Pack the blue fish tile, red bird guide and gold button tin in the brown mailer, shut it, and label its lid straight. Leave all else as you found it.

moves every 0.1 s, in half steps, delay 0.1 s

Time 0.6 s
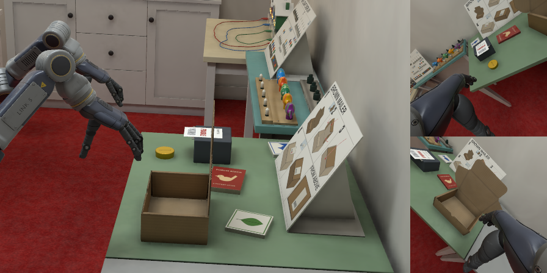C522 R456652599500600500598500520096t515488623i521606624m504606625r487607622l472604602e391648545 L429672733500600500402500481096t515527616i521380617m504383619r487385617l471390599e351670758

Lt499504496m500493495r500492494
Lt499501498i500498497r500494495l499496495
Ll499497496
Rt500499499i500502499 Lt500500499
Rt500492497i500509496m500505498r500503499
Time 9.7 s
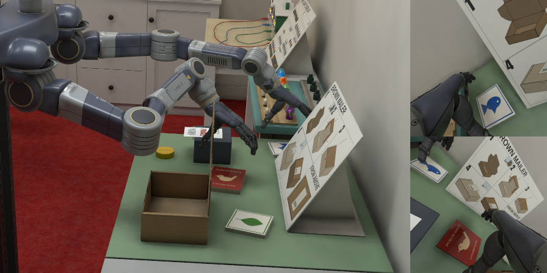C522 R526684684499599485599499485096t515476616i521618617m504618619r487619614l472615594e470648624 L574687741502600500401502490096t515527614i521380615m504379616r487379612l472382591e476635773

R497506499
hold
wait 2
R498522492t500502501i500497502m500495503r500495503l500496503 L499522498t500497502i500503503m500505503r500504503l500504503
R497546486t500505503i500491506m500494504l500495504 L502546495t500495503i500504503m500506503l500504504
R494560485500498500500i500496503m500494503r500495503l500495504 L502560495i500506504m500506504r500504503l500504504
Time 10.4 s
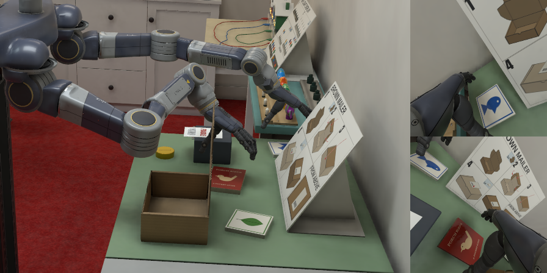C522 R526688684499599484599498483096t515476616i521617617m504617619r487618615l472614595e470650624 L574688741502600500401502490096t515526615i521380616m504380617r487379613l472383593e476636773

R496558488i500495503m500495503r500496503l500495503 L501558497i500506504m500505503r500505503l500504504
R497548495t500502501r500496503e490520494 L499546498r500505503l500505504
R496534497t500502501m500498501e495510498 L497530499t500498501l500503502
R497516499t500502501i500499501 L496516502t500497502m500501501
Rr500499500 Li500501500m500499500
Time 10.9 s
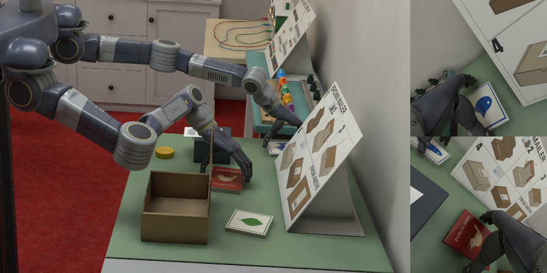C522 R526702681499599484599498484096t515482619i521610622m504610624r488611620l472607600e467657622 L575702740501600500400501490096t515521618i521388621m504388622r488387618l472390599e476643769

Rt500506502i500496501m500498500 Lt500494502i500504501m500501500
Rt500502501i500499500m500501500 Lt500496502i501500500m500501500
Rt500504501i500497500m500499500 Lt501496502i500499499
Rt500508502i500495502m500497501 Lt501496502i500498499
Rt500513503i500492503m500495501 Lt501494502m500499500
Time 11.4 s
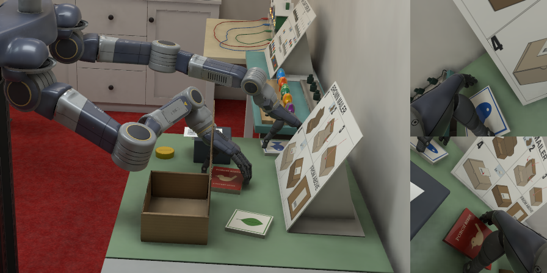C522 R526703681499599484599498484096t515486621i521607623m504609624r488610620l472607600e467657622 L575702740501600500400501490096t515521619i521389621m504389622r488387618l472390598e476643769

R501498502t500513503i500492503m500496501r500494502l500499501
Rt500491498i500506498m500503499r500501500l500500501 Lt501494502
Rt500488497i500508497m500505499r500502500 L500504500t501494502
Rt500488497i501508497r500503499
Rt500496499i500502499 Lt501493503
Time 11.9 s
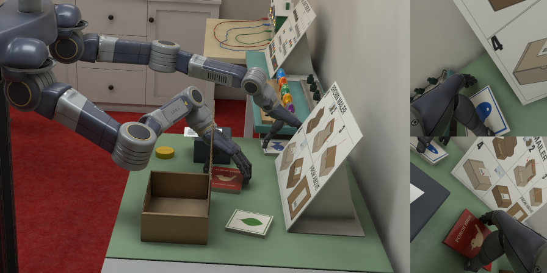C522 R526703681499599484599498484096t515488622i521607623m504608624r488609620l472607600e467657622 L575702740500600500400501490096t515520619i521389621m504388622r488387618l472390598e476643769

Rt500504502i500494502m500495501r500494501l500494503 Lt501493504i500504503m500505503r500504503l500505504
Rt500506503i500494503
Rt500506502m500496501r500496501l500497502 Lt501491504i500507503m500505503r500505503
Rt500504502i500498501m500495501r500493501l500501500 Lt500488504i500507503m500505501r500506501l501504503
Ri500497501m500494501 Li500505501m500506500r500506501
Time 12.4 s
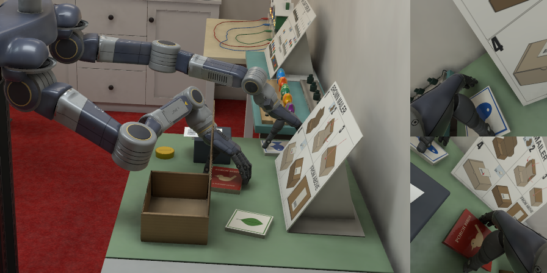C522 R526703681499599484599498484096t515489623i521605624m504605625r488605621l472602603e467657622 L575702740500600500400500490096t514520620i521393624m504393625r488391621l472395602e476643769

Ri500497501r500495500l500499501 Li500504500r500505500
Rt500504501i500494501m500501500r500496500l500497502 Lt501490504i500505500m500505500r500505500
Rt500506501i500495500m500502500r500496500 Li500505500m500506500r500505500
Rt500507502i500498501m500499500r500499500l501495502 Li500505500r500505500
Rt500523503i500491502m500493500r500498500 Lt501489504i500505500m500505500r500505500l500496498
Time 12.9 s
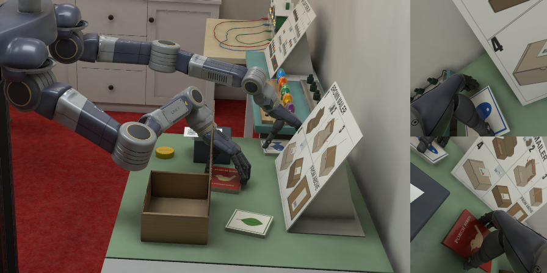C522 R526703681499599484599498484094t515492624i521600625m504602626r488597622l472600605e467657622 L575702740500600500400500490096t514518621i521403625m504401625r488401622l472398604e476643768

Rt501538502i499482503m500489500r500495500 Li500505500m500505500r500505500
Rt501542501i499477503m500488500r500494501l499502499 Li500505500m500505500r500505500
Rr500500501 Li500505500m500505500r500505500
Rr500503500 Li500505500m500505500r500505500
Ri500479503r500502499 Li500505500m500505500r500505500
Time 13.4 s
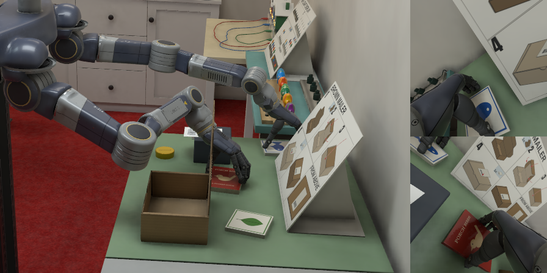C522 R526702681500599484599498484090t515494625i521600626m504599626r488593622l473593608e467657622 L575702740500600500400500490093t514518621i521412625m504409625r488409622l472395602e476643768

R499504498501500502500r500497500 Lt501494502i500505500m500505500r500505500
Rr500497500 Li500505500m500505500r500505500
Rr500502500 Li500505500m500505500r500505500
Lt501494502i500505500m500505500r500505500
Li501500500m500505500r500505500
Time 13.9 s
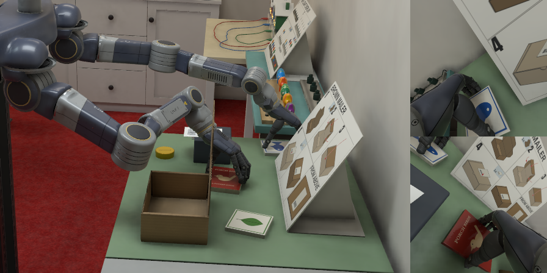C522 R526702681500599484599498484090t515494625i521600626m504599626r488593622l473593608e467657622 L575702740500600500400500490086t514519620i521419625m504417625r488417622l472395602e476643768

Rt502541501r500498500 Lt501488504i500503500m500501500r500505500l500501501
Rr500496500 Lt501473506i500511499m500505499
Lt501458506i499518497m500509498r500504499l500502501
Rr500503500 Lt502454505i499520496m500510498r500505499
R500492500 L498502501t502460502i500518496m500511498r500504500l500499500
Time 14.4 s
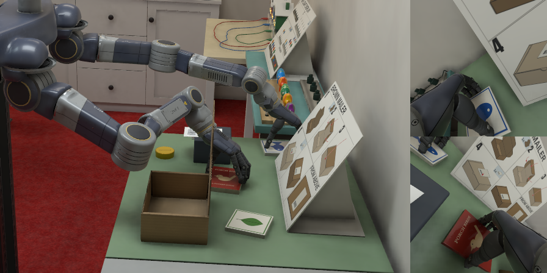C522 R526702681500599485599498484090t515494625i521600626m504599626r488593622l473593608e467657622 L575701740501600500400501490071t514509624i521424625m504422625r488423621l472396602e476642768

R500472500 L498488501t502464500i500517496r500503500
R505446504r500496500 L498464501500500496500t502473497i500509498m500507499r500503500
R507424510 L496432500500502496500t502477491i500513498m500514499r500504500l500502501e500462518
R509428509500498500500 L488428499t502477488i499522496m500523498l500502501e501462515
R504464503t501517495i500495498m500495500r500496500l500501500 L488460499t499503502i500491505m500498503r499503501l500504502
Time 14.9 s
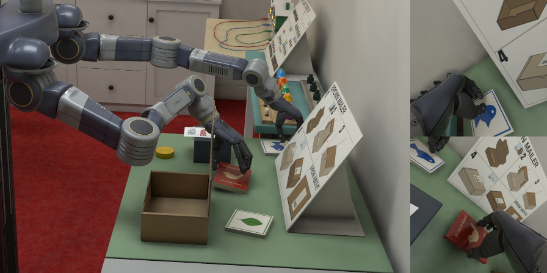C522 R527692682499599484599499484048t516523627i521581629m504591625r488592622l473594608e469653623 L575693740501600500400501491006t516463623i521446621m504437623r488429621l472398603e476638771

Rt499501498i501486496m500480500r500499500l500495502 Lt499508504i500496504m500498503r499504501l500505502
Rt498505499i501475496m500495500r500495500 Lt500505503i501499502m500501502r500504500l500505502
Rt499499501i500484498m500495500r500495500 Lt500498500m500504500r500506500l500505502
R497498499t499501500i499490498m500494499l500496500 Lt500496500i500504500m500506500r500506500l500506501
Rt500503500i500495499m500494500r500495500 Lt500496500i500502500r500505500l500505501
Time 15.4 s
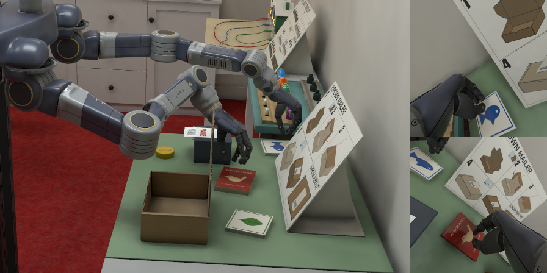C522 R528688682499599484599499485015t515538625i521555626m504579626r488587622l473589609e470650623 L574688740502600500400502491003t515465624i521448626m504446625r488435622l473409609e476635773

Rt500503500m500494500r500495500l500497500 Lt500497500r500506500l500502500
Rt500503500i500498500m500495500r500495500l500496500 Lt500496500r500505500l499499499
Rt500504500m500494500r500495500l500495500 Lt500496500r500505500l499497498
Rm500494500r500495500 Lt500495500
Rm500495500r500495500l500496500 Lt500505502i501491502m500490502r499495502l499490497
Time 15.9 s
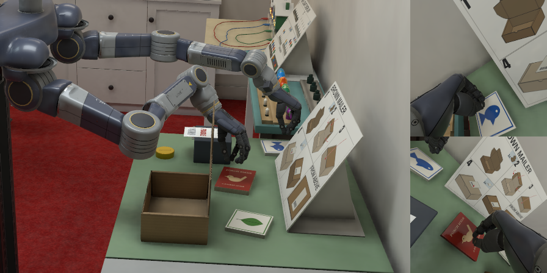C522 R528688682499599484599499485005t515540625i521551626m504569626r488579622l473582609e470650623 L574688740502600500400502491000t515460625i521449626m504449626r488444622l473418611e476635773

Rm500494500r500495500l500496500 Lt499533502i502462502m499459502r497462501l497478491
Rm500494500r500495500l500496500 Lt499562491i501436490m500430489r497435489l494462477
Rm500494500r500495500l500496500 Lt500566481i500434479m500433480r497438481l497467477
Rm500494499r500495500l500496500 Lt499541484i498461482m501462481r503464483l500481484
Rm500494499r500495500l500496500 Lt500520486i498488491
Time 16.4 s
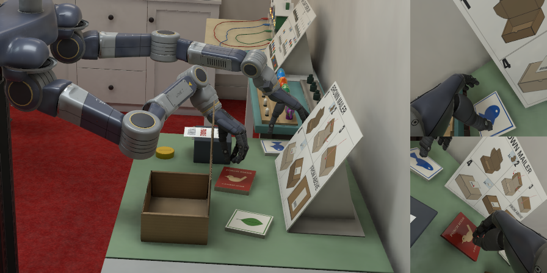C522 R528688682499599484599499485000t515541625i521552626m504559626r488571622l473576609e470650623 L574688740502600500400502491096t515516621i523387619m503383619r484384615l468383593e476635773

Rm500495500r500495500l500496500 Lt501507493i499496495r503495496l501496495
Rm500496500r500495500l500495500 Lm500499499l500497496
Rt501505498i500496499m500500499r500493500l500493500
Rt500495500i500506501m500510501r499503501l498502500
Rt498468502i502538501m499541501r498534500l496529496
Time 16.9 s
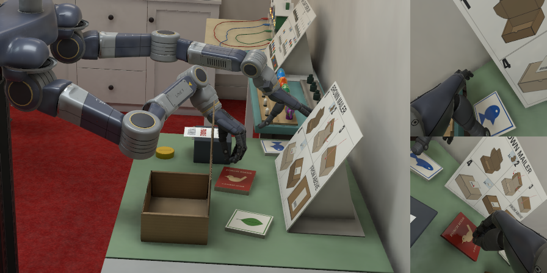C522 R528688682499599484599499485000t515542625i521552626m504552625r488563622l473568609e470650623 L574688740502600500400502491096t515536606i521371607m504370608r488370605l469375584e476635773

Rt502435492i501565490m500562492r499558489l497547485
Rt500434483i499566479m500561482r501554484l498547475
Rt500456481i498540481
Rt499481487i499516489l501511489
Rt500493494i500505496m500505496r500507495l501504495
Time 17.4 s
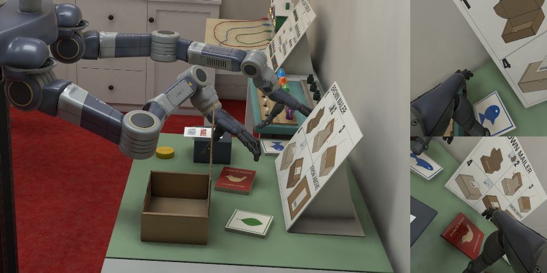C522 R528688682499599484599499485096t515471613i521625611m504625612r487624609l468622588e470650623 L574688740502600500400502491096t515536606i521370607m504370608r488369604l469375583e476635773

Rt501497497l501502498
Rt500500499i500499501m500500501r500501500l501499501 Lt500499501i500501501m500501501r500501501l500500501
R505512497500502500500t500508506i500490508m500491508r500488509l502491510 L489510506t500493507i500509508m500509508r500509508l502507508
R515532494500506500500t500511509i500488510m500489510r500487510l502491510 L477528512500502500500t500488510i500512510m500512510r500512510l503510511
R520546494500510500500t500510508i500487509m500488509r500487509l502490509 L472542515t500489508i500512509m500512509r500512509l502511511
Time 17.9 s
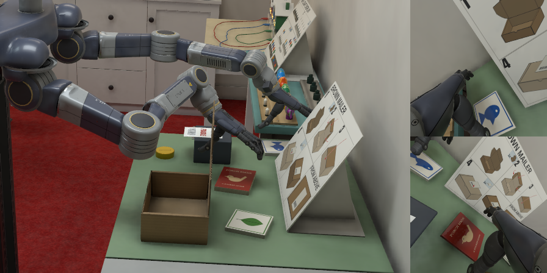C522 R529689682499599484599499484096t515466608i521627610m504627611r487627608l470622587e469650624 L573689740502600500400502491096t515534608i521373609m504372611r488372607l470377586e475636774

R520548494499508498500t500507505i500487508m500487508r500489507l501489509 L473548514500504500500t500492506i500512508m500512508r500511508l500505505
R512544494499504498500t500505503i500495503m500494503r500495503l500495504 L481544507t500495503i500505504m500505504r500505503l500505504
R503534496t500504502i500496502m500495503r500495503l500495504 L490534503t500496502i500505503m500504503r500504503l500504503
R499524498t500504502i500497502m500497502 L497524499t500497501m500502501r500502501
R497520499t500506503e499504503 L497520499i500503501
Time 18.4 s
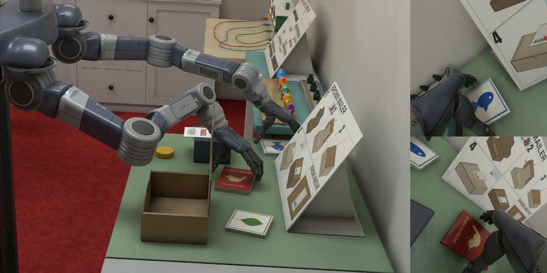C522 R533701681498599484598499479096t515479618i521612620m504612622r487612619l472609599e469656626 L569701743502600500400502494096t515521619i521387621m504387622r488386618l472391599e472642781

R497514499t500503502i500499500 L497514499t500496501i500506503m500504501
Rt500511503i500493502m500494501 Lt500504498i500499500m500501500
Rt500502501i500499501m500499501 Lt500498501i500501500
Rt500512503i500494503m500497501 Lt500499501i500497499m500498500
Rt501524504i500488503m500495501
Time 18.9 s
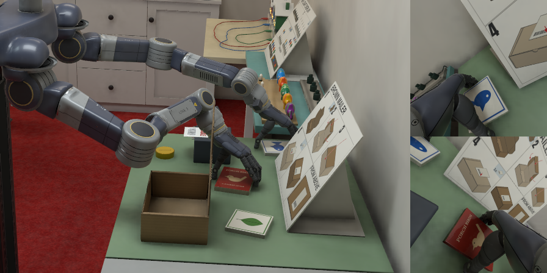C522 R533704681498599484598498479096t515488622i521606623m504606624r487609620l472607601e468657626 L569704743502600500400502493096t515519619i521391622m504390623r488388619l472393600e472644780

Rt501496499i500503499m500502499 Li500499499l499497498
Rt501491498
Rt502488497i500508497 Lm500501500l500498499
Rt501495499i500502499
Rt500498499 Ll500501500
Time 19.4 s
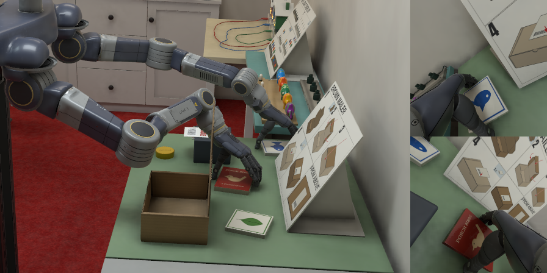C522 R533704681498599484598499479096t515485622i521609623m504608624r487609620l472607601e468657626 L569704743502600500400502493096t515517620i521390621m504388623r488388619l472390599e472644780

Rt500501500
Rt500502500
Rt499506502i500495502m500496501r500495501l500495503 Lt500496502i500503502m500506502r500505503l500505504
hold
Rt500504502i500496502m500496501 Lt500496502i500504502r500506502
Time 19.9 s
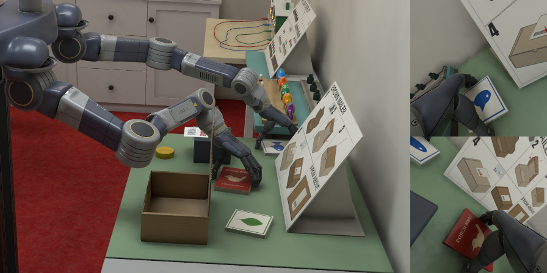C522 R533704681498599484598498479096t515485622i521608623m504608624r487608621l472605601e468657626 L569704743502600500400502493096t515516621i521390622m504390623r488389620l471392600e472644780

Rt500503501m500495501r500494500 Lt500497501i500504502m500505501r500506500l501504502
Rt500503501i500498501m500494501r500494500 Li500504502r500505500l500503502
Rt500503501i500497501m500494500r500494500 Lt500497501r499500500l500501501
Rt500506501i500502499m500495500r500494500l500503498 Li500504501m500506501r500499500
Rt500507501m500495500r500494500 Lt500496502i500499500m500506501l500503502
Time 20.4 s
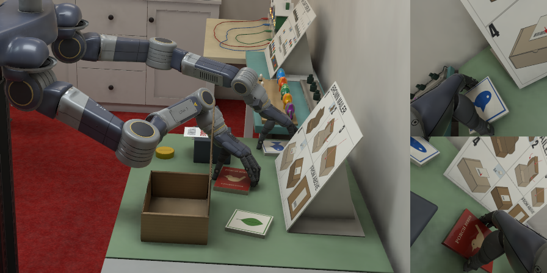C522 R533704681498599484598498479096t515489623i521603625m504600625r487599621l472602604e468657626 L569704743502600500400502494096t515512623i521395624m504394625r488397621l472398604e472643780

Rt500513503i500496501m500499500r500498501l500503498 Lt500490501m500506500l500504502
Rt501529504i500486504m500495500 Lt500495501m500506500l500504502
Rt501544502i499479504m500490500r500496501 Lt500490503i500502501m500503501r500502501l500499500
Rt501543500i499481503m500487500r501493501 Lt500475504i500511503m500508501r500504501
Ri499480503m501486500 Lt501459502i499519504m500512501r500505501
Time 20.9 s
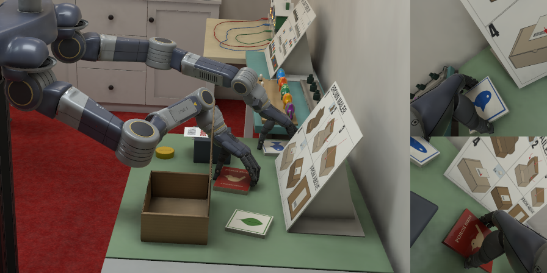C522 R533703681498599484598499479092t515494625i521601626m504599625r487599621l472605601e468657626 L569704743502600500400502494096t516509624i521394624m504397625r488396621l472403606e472643780

Rr501492501 Lt501455500i499520504m500514501r500505501
Lm500514501r500505501
Rm500486500
hold
L497504499
hold
R500498500 L497500499
R500484500 L497486499
R500466500 L497468499
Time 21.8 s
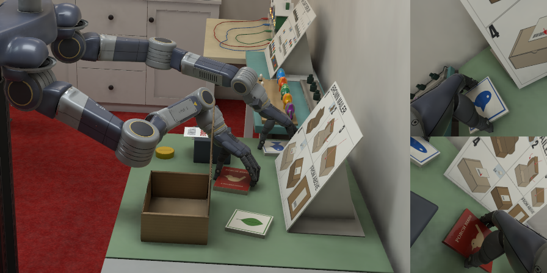C522 R533703681498599484598499479091t515494625i521601626m504599625r487599621l472605601e468656626 L569703743502600500400502494096t515507624i521396625m504397625r487397622l472402606e472643780

R498446505 L497446499e504472500
R497430508 L493428499e501458506
R501412506500498500500 L479414495
R505400502500494500500e513448504 L470418491500502500500
R505396497500492500500t499541500i500480503m501485500e511442499 L478448493
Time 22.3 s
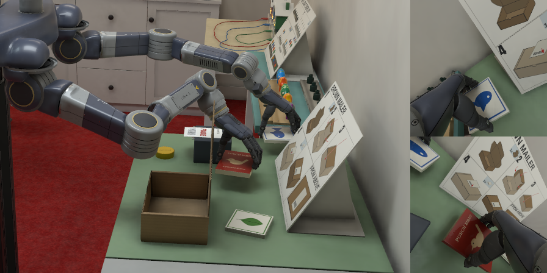C522 R533688682498599484598498480090t516495625i520601626m504599625r487599621l472605601e471650627 L567689742502600500400502493095t515507624i521397625m503397626r487397622l472402606e472635783

R503396494500490500500e508444498 L483478493
R500394491500490500500e505446497 L458474484
R495392491500492500500e504444498 L426458475500502500500
R490392494500492500500 L408456471
R488392495500492500500 L405462468498502501500
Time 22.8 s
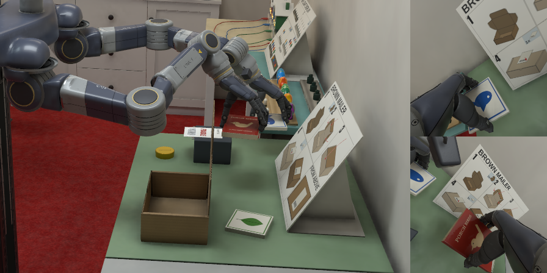C522 R535660681500599484599499488091t515494625i521601626m504599625r487599622l472605601e473634626 L557678739502600500400502495095t515507624i521397625m503397626r487397622l472402606e469629790

R488394495500492500500t498541500i500481503 L406466467499504503500e482474525
R487396496500492500500 L412470469e483470520
R483398498500494500500 L429474476
R482406500500494500500 L450480481500502500500
R483422502500494500500 L473488491
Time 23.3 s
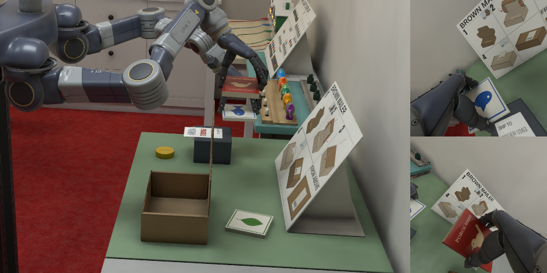C522 R531631680501599484600499495091t514494625i521601626m504599625r488599622l472605601e472619629 L534670731502600500400502497095t515507624i521397625m503397626r487397622l472402606e463623797

R488444502e494466510
R492472502e496480505 Lt500457500i500518504m501514500r500506501
R496492500
L498498496
hold
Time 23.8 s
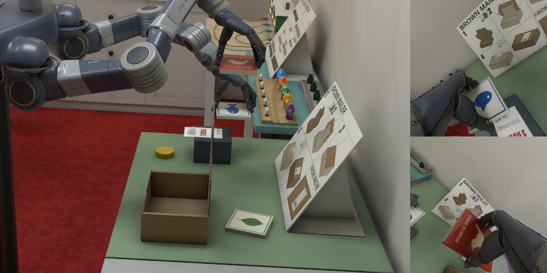C522 R529619681501599484600499498091t514494625i521601626m504599625r488599622l472605601e471611631 L531669730502600500400502498095t515507624i521397625m504397626r487397622l472402606e463622798

hold
hold
R496498497
R495498496
Rt500540500
hold
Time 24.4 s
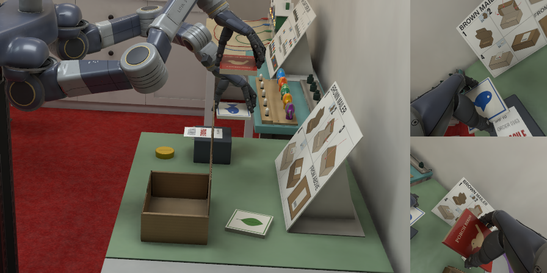C522 R529619680501599484600499498091t514494625i521600626m504599625r488599622l472605601e471611631 L531669730502600500400502498095t515507624i521397625m504397626r487397622l472402606e463622798

hold
R496478500
R496458500
R496450500
R497456499
R497472499
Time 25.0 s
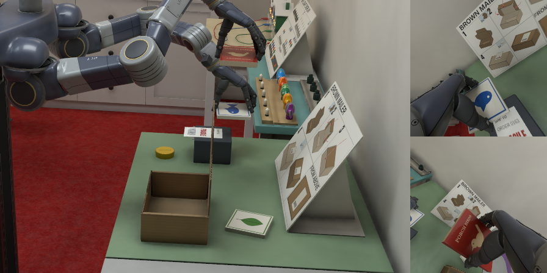C522 R529613680501599484600499498091t514494625i521601626m504599625r488599622l472605601e470607633 L531669730502600500400502498095t515507624i521397625m504397626r487397622l472402606e463622798

hold
hold
hold
Re506516508
R497498499e512526519
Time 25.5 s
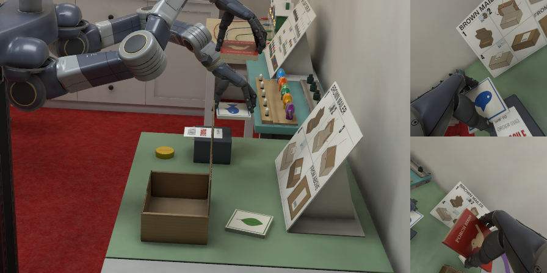C522 R529609680501599484600499498091t514494625i521601626m504599625r488599622l472605601e470605634 L531669730502600500400502498095t515507624i521397625m504397626r487397622l472402606e463622798

Re512528523
Re510526520
Rt501540500i499482503
hold
hold
